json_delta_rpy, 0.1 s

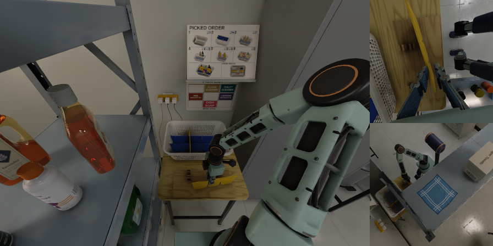R 350 1 852, 0 0 -100, -99 -16 0, 20. Base. Head 0 40. Camera 5 135 1536, 76 0 -65, 0 -100 0

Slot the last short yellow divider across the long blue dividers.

{"arm": {"position": {"x": 6.6, "y": -10.9, "z": 0.5}}}
